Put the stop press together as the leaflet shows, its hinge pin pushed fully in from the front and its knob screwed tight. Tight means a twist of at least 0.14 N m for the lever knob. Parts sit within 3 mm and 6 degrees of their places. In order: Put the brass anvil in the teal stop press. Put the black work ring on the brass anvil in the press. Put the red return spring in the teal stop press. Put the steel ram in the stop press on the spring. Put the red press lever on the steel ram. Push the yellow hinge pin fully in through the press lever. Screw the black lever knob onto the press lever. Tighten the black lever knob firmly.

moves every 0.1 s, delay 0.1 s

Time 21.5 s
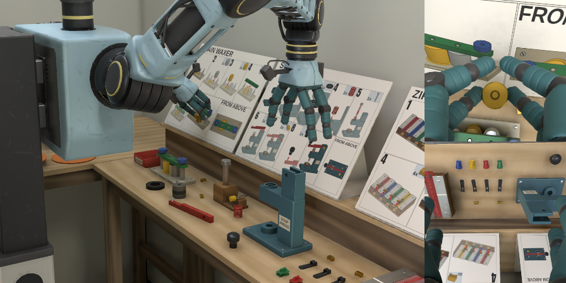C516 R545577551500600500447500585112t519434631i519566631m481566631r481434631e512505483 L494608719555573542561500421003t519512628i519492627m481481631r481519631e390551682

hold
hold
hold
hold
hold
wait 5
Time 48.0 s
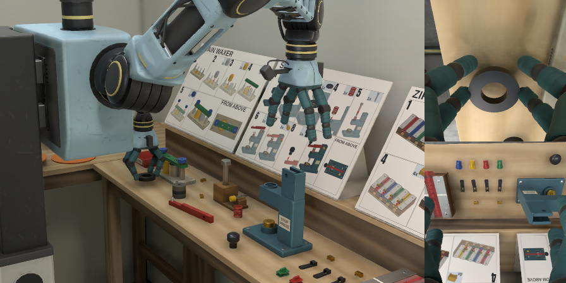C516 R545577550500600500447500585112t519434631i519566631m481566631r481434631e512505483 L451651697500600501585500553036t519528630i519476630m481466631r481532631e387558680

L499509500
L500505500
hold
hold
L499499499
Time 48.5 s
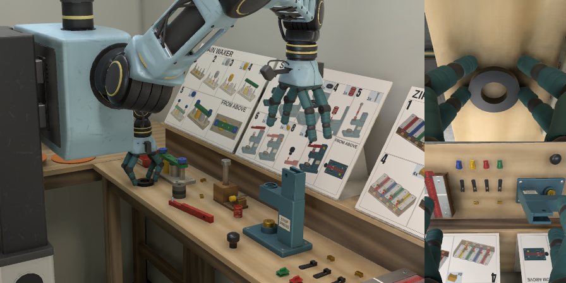C516 R545577551500600500447500585112t519434631i519566631m481566631r481434631e512505483 L450655698499600501585500553036t519528630i519476630m481466631r481532631e388559680

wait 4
Lt500503501i500496501m500504500r500496500
Lt500508501i500489501m500498500r500503500
Lt500510501i500486501m500495500r500507500
Lt500508500i500488500m500494500r500507500
Li500493500
Lm500498500
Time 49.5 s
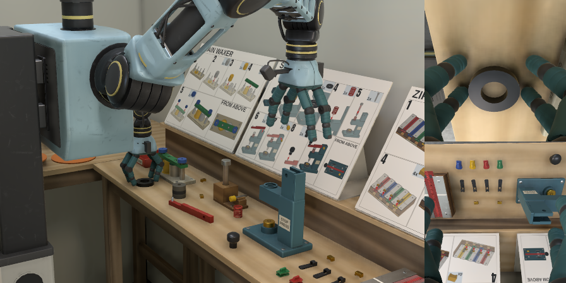C516 R545577550500600500447500585112t519434631i519566631m481566631r481434631e512505483 L450655698500600501585500553058t519538631i519464631m481463631r481537631e388559680

hold
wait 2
L500496499
L500492498
L500485496
L501479492500502500500
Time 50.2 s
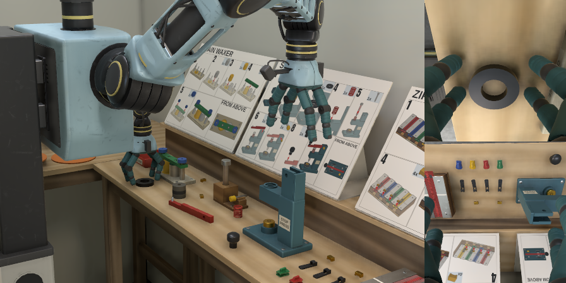C516 R545577551500600500447500585112t519434631i519566631m481566631r481434631e512505483 L450654698499600501585500553062t519539631i519461631m481461631r481539631e387559680

L505472482500505499500
L509467471500509500500
L514464457500513500500
L518462446500517500500
L521461438499520500500
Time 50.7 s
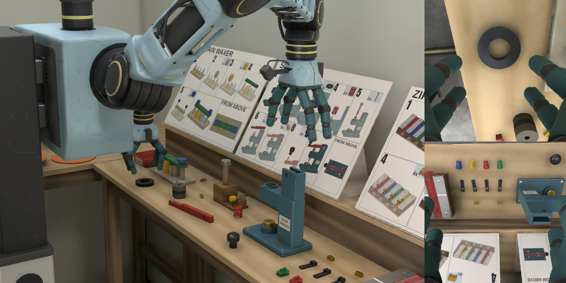C516 R545577550500600500447500585112t519434631i519566631m481566631r481434631e512505483 L453642688500600502590499544063t519539631i519461631m481461631r481539631e384556679

L521461436499520500500
L520464439498519501500
L518468445499517501500
L514476457499514501500
L509483469499510500500
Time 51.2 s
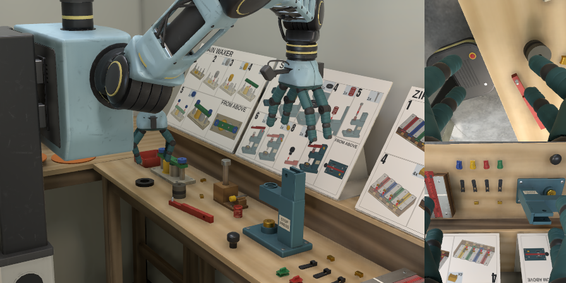C516 R545577550500600500447500585112t519434631i519566631m481566631r481434631e512505483 L462627664500600502598499519063t519539631i519461631m481461631r481540631e388556681

L505491482
hold
L500498497
L499499499
hold
hold
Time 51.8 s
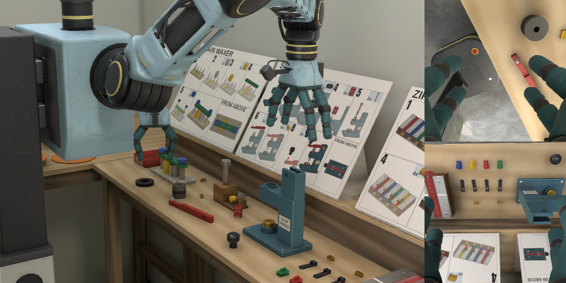C516 R545577550500600500447500585112t519434631i519566631m481566631r481434631e512505483 L464624658500600501599500512063t519539631i519461631m481461631r481540631e392557682

B500503501
B499510505
B497521512
B494532518
B492543524
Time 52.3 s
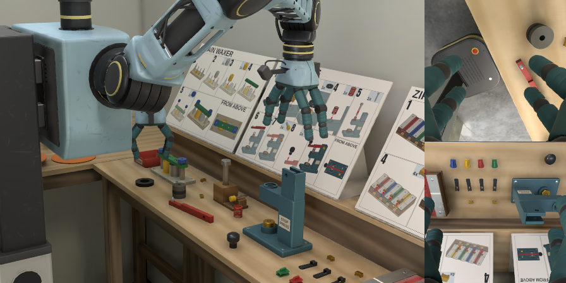C516 R542577556499600501446499584112t519434631i519566631m481566631r481434631e510505488 L459624662500600501599500515063t519539631i519461631m481461631r481540631e388557685

B491552528
B490558532
B489562534
B489564535
B489565535
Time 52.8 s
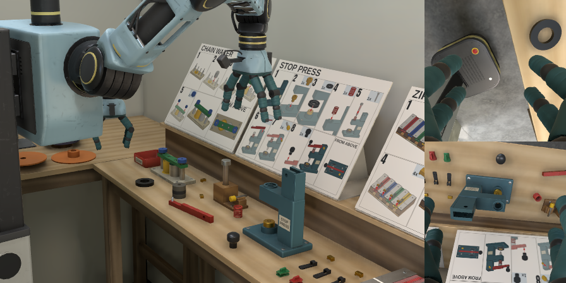C516 R521577591500600500437500578112t519434631i519566631m481566631r481434631e498505516 L427624687500600501597500525063t519539631i519461631m481461631r481540631e356557700

B489562534
B490558532
B491551529
B493543524
B494533518
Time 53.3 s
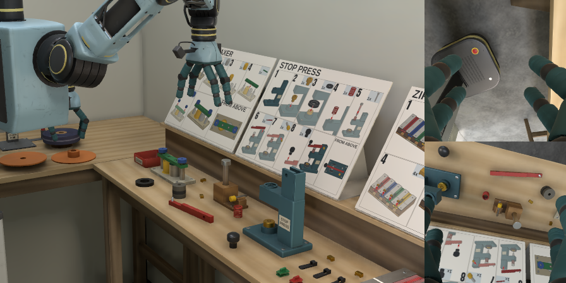C516 R495577624500600500428500570112t519434631i519566631m481566631r481434631e481505548 L390624709500600500593499536063t519539631i519461631m481461631r481540631e319557713

B497523512
B498511506
hold
hold
hold
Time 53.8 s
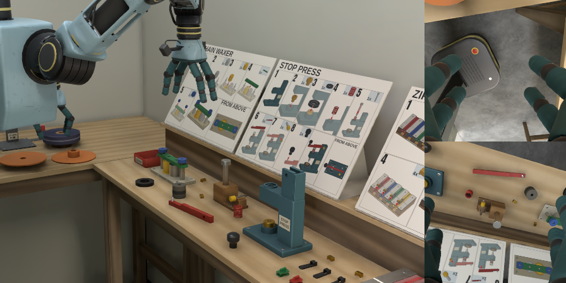C516 R488577632500600500426500568112t519434631i519566631m481566631r481434631e475505558 L381624714500600500592500539063t519539631i519461631m481461631r481540631e306557717

hold
hold
R498499500
R501499497501501501500
R505497494503502502500
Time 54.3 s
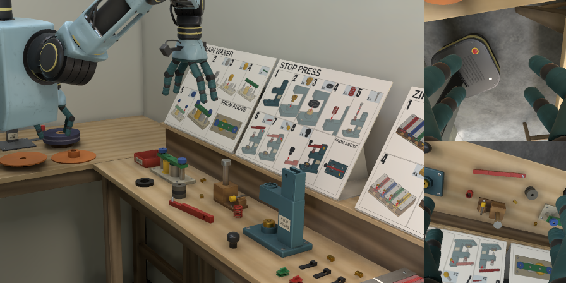C516 R488577632500600500426500568112t519434631i519566631m481566631r481434631e475505558 L381624714500600500592500539063t519539631i519461631m481461631r481540631e306557717

R508495490507503503500e499509481
R510494487511504505500e498515471
R509493485514505507500e498522463
R508495485517504510500e500532459
R504497488521502513500e501542458
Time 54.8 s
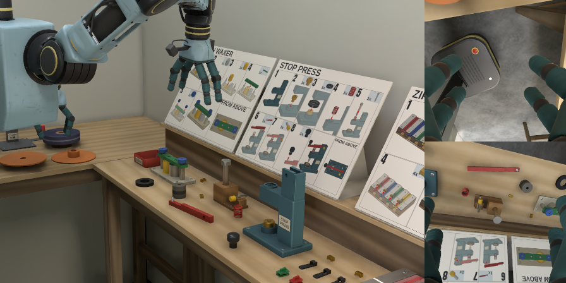C516 R492575628493599513430486571112t519434631i519566631m481566631r481434631e474509549 L381624713500600500592500539063t519539631i519461631m481461631r481540631e306557717

R498500495525499515500
R489501506528494517500
R478501519530489517500e512569480
R468500532530483517500e519574495
R458500541528477515500e525576514
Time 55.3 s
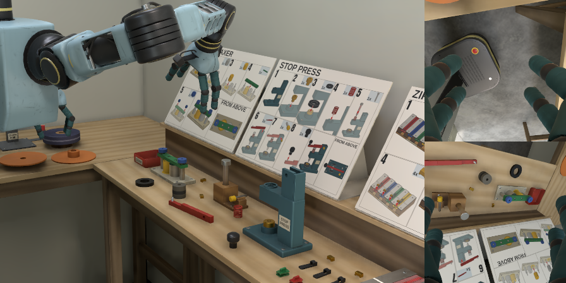C516 R488574630470584546435447554112t519434631i519566631m481566631r481434631e476530534 L381624713500600501592500539063t519539631i519461631m481461631r481540631e306557717

R454507545521472512500e531574534
R457522542510468506500e532563551
R464539537496466497500e533546569
R470550532485465487500e530529578
R477552527478465478500e525512585
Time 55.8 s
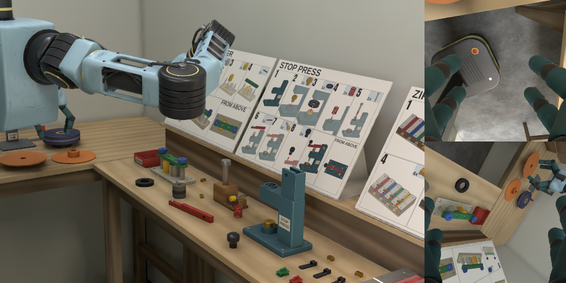C516 R472582646442570541428432515112t519434631i519566631m481566631r481434631e487559547 L382624713500600501592500539063t519539631i519461631m481461631r481540631e306557717

R485546522475467472500e519495585
R495537517475470467500e512482580
R505526512476474464500e505474573
R513515508478478464500e499472564
R518505506481483466500e495471552 Le501500500
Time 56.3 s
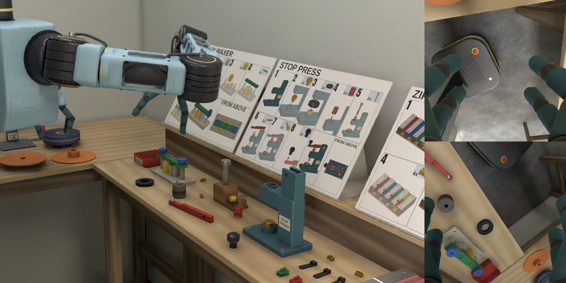C516 R469599653468594491406468494112t519434631i519566631m481566631r481434631e495558580 L381624714500600501592500539063t519539631i519461631m481461631r481540631e306557717

R519500504485488470500e494475541
R517496502489492477500e494480528
R511497500493495485500e495487519
R506497499 Le501499501
hold
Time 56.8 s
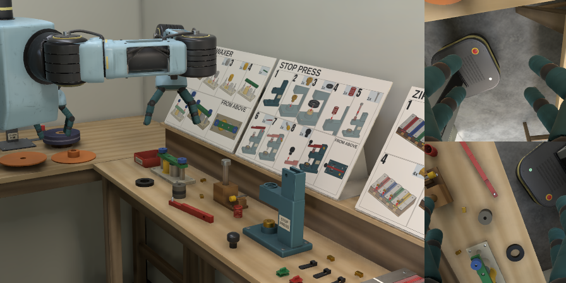C516 R476599655505596471402499482112t519434631i519566631m481566631r481434631e493548596 L381624714500600501592500539063t519539631i519461631m481461631r481540631e306557717

hold
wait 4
R499500498
hold
hold
R500499498
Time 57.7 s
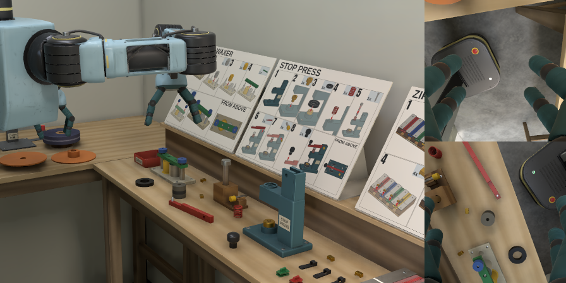C516 R476599655506595471402500481112t519434631i519566631m481566631r481434631e493547597 L381624713500600501592500539063t519539631i519461631m481461631r481540631e306557717

hold
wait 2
R497503502499496499500t500507500i500493500m500493500r500507500
R495507507498492498500t500512500i500488500m500488500r500512500e495493515
R490515515495483496500t500511500i500488500m500488500r500511500e490488527
R486521523493474495500t500511500i500489500m500489500r500511500e483481539
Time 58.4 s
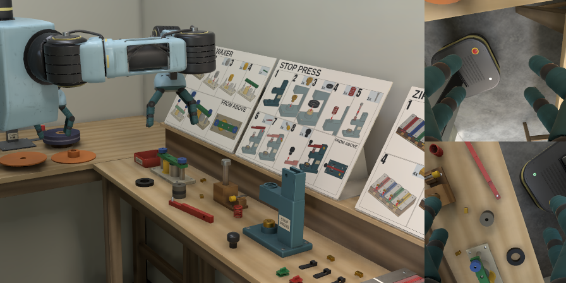C516 R475601656509595470403501476098t519443631i519558632m481558632r481442632e492547598 L381624713500600501592500539063t519539631i519461631m481461631r481540631e306557717

R481528530491466494500t500511500i500489500m500489500r500511500e475486551
R479533535489460492500t500511500i500489500m500489500r500511500
R477536537489457491500t500502500i500495500m500495500r500504500
R476537537489455490500t500514499i500477498m500477498r500522498
R476538537491455489500t500504500i500495500m500495500r500505500
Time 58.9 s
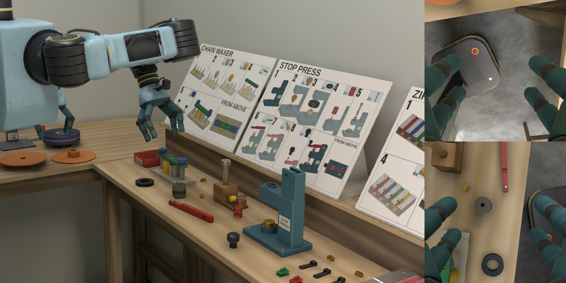C516 R469613669534588466426503433072t519456631i519544632m481544632r481455632e482543618 L381624714500600501592500539063t519539631i519461631m481461631r481540631e306557717

R476538537493454488500t500518497i500475496m500475496r500526496
R476538537495454487500t500495500i500507500m500507500r500494500
R476538536497454486500i500509500m500509500
R477538534498456486500t500490501
R479537531499460487500r500493500e470522517
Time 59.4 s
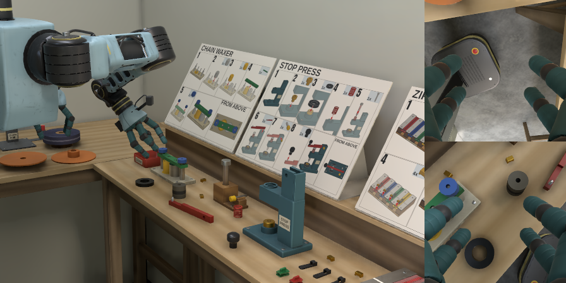C516 R460628685564576489481502402061t519460631i519537631m481537631r481463631e466550634 L381624714500600501592500539063t519539631i519461631m481461631r481540631e306557717

R483534525499467490500e478526510
R487530518499475493500e486528504
R492524510500485496500e493525500
R496517504e498520497
R499510500501497500500
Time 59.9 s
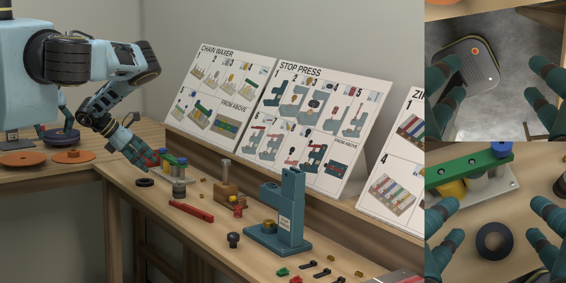C516 R454641695572568513519499402067t519458631i519541631m481541631r481459631e456560639 L381624713500600501592500539063t519539631i519461631m481461631r481540631e306557717

hold
hold
hold
hold
R500502499t500502500i500497500m500497500r500503500
R500506499t500506500i500491500m500491500r500509500
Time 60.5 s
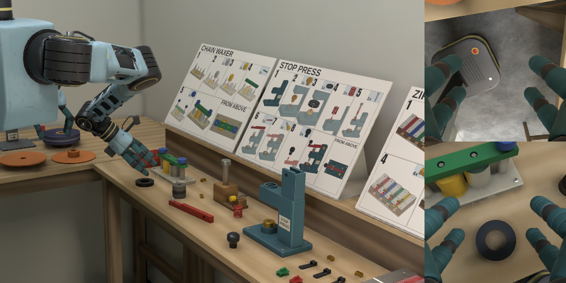C516 R454642695572568515520500402066t519458631i519541631m481541631r481459631e457563638 L381624714500600501592500539063t519539631i519461631m481461631r481540631e306557717

R500513499t500501500i500497500m500497500r500503500e497514498
R500519498t500505499i500492499m500492499r500508499e497522495
R500522498t500499500i500503500m500503500r500497500
R500521498
R500516498
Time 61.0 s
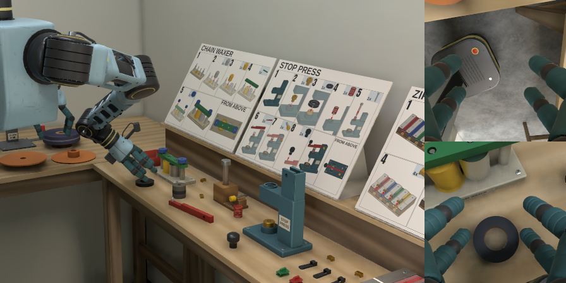C516 R454649695572568515520500402057t519462631i519535631m481535631r481464631e456568637 L381624714500600501592500539063t519539631i519461631m481461631r481540631e306557717

R500510499
hold
hold
R500501498
Rt500512500i500488500m500488500r500512500
hold
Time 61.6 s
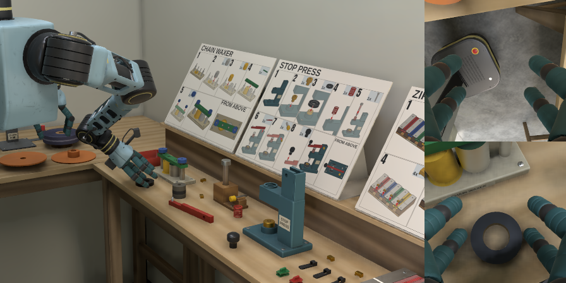C516 R454652695572568515520500402061t519461631i519539631m481538631r481461631e454571637 L381624713500600501592500539063t519539631i519461631m481461631r481540631e306557717

Rt500507500i500493500m500492500r500508500
Rt500501499i500496499m500494499r500505499
Rt500502498i500494498m500491498r500509498
Rt500502499
Rt500505499i500493499m500487498r500512498
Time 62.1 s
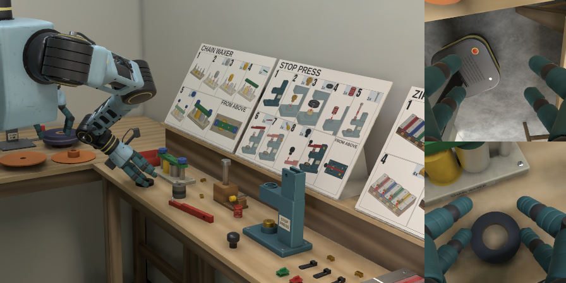C516 R454652695572568515520500402040t519472630i519527631m481533631r481467631e454571637 L381624713500600501592500539063t519539631i519461631m481461631r481540631e306557717

Rt500504500
hold
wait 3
R500499499
R500497499
R500492499
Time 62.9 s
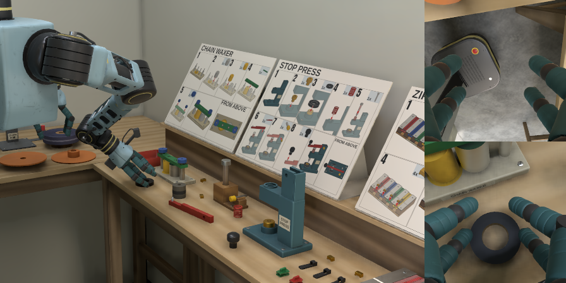C516 R454652695572568515520500402028t519477630i519520629m481532631r481468631e454571637 L381624713500600501592500539063t519539631i519461631m481461631r481540631e306557717

R500484498
R500480498
R500480498
R500485499
hold
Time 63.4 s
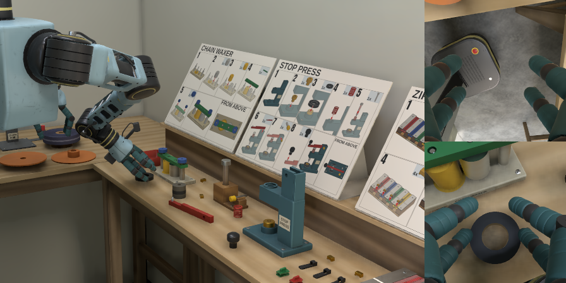C516 R454647695572568515521500402028t519477630i519520629m481532631r481468631e456568637 L381624713500600501592500539063t519539631i519461631m481461631r481540631e306557717

R500496499500500500500
hold
hold
R503496493500502500500
R507492487500505500500
R515484476500510500500
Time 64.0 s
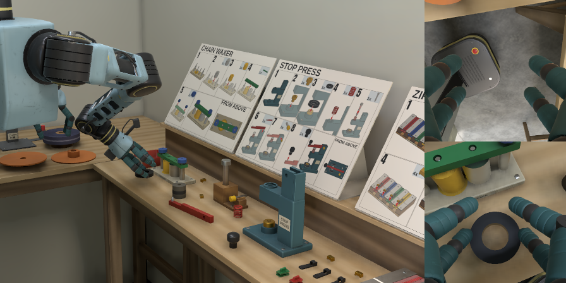C516 R454645694572568515520500402028t519477630i519520629m481532631r481468631e457567637 L381624714500600501592500539063t519539631i519461631m481461631r481540631e306557717

R521478466500514500500
R529473455500519500500
R534471447500523500500
R537474441500525500500
R539480437500526500500
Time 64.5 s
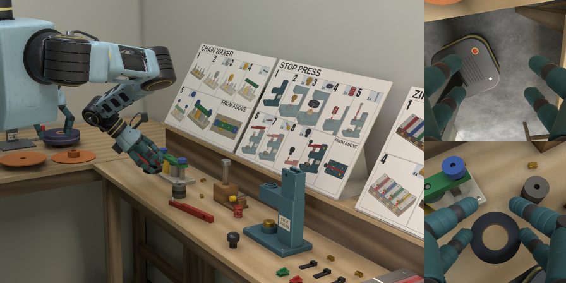C516 R463637681573568501501501400027t519477630i519520629m481532631r481468631e468561631 L381624714500600500592500539063t519539631i519461631m481461631r481540631e306557717

R541488435499527500500
R542494434499527500500
R542498433499527500500
R542499433499526500500
R544501435499526500500
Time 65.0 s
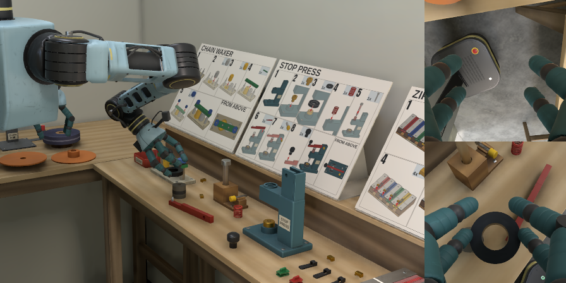C516 R480631655568569476466501406027t519477630i519520629m481532631r481468631e484558615 L381624714500600500592500539063t519539631i519461631m481461631r481540631e306557717

R548502439499526499500
R554505447499526499500
R560507455499526500500
R565510463499526500500
R567512469500524500500
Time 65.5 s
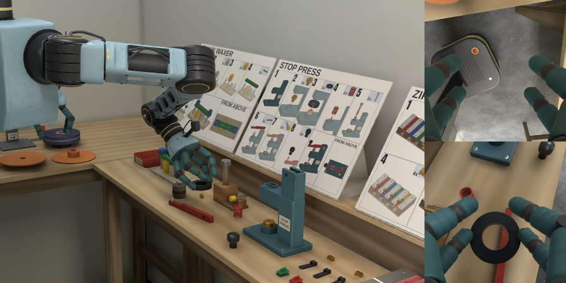C516 R500633632555569453435500424027t519477630i519520629m481532631r481468631e493557595 L381624713500600501592500539063t519539631i519461631m481461631r481540631e306557717

R562512471500520499500
R554512472500516499500
R542510471500510499500
R531509471500506500500
R522508473
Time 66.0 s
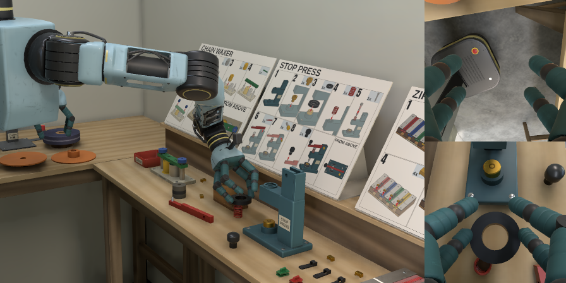C516 R524638620540568439416500445027t519477630i519520629m481532631r481468631e494559589 L381624713500600501592500539063t519539631i519461631m481461631r481540631e306557717

R516507476
R511505482
R507503487e501497495
hold
R501500496
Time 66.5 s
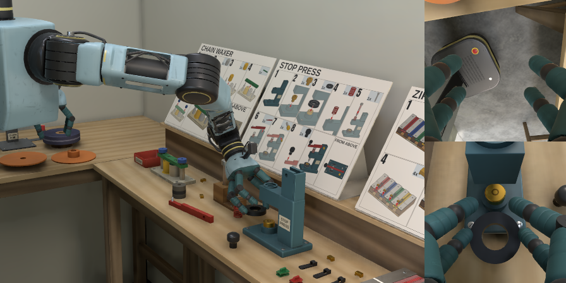C516 R531641610538568438415499447027t519477630i519520629m481532631r481468631e494560584 L381624713500600501592500539063t519539631i519461631m481461631r481540631e306557717

hold
hold
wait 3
R499499500
R499499501
hold
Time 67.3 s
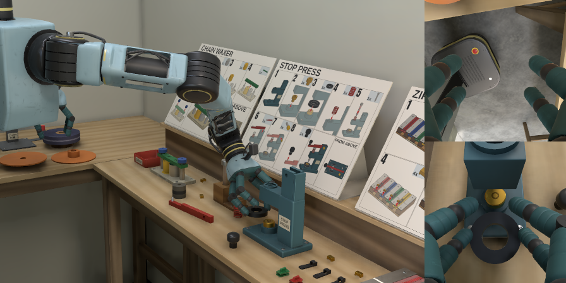C516 R531641610538568438415499447027t519477630i519520629m481532631r481468631e494559583 L381624713500600501592500539063t519539631i519461631m481461631r481540631e306557717

hold
hold
R501498495
R504498490
R508498483
R511498478501500499500
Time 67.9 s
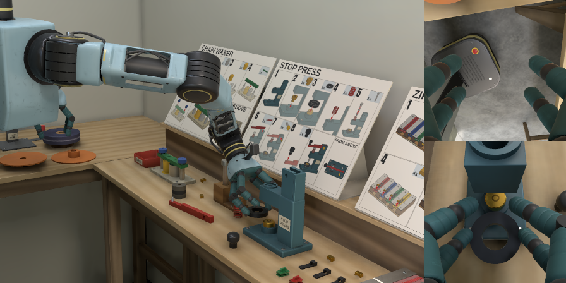C516 R532641608538568438415499447027t519477630i519520629m481532631r481468631e495559583 L381624713500600501592500539063t519539631i519461631m481461631r481540631e306557717

R513498476
R513498476
R510499481
R507500486
R504501491
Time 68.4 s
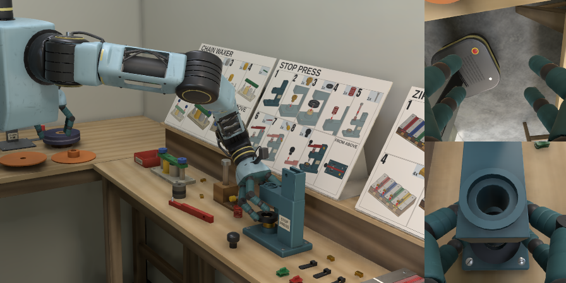C516 R537641600539569439415500447027t519477630i519520629m481532631r481468631e495557576 L381624713500600501592500539063t519539631i519461631m481461631r481540631e306557717

R502502495
R500505497
R499507499
R499507500
R499505500
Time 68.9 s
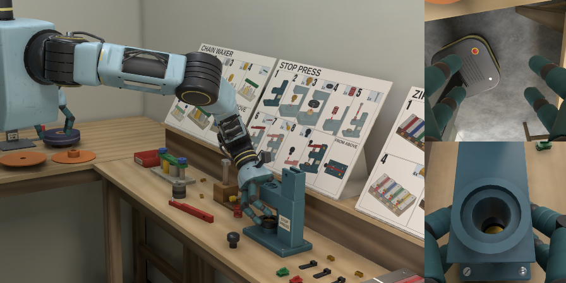C516 R538643598539569438415500447027t519477630i519520629m481532631r481468631e495558575 L381624713500600501592500539063t519539631i519461631m481461631r481540631e306557717

R499503500
hold
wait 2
Rm500489498
Rt500496501i500505501m500493499r500507499
Rt500489501i500513502m500501500r500499500
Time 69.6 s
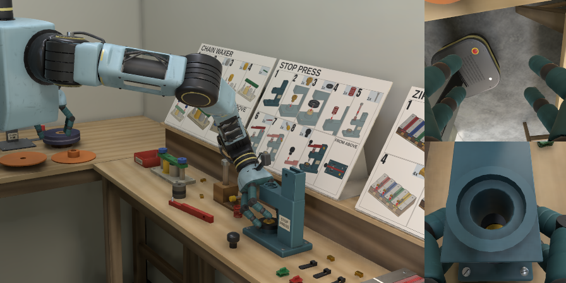C516 R538644598539569438415500447028t519477630i519520630m481532631r481468631e495559576 L381624713500600501592500539063t519539631i519461631m481461631r481540631e306557717

Rt500485501i500518501m500507500r500494500
Ri500515501m500507500r500493500
Ri500509500m500506500r500493500
Rm500503500r500497500
Rt500499500
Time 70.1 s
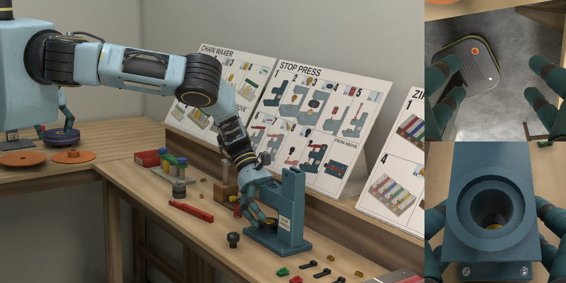C516 R538644598539569438415501447061t519461631i519538631m481539631r481461631e495559576 L381624713500600501592500539063t519539631i519461631m481461631r481540631e306557717

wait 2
R498498500
R497496502
R494494507
R491492513
R486491522
R481490528
